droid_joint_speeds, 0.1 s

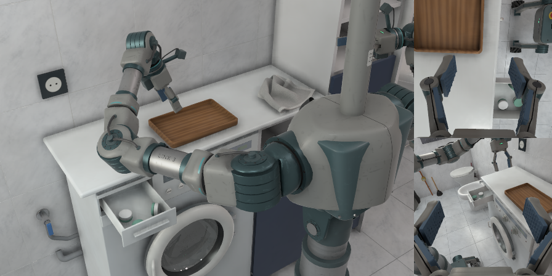R joints 4 45 57 132 -46 83 -14, 278 -316 333, 41 91 -7, 90 -41 -11, 96. L joints 82 27 -56 81 -90 102 -41, 558 95 172, -3 -35 -94, -100 6 1, 67. Torso joints 331. Base. Camera -529 762 925, 66 -49 -57, -60 -80 -1

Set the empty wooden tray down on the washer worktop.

[0.00, 0.00, 0.00, -0.01, 0.00, 0.00, 0.00, 0.00, 0.10, 0.06, -0.15, -0.01, 0.12, -0.09, -0.01, 0.30, -0.002, 0.000, 0.000, 0.00]
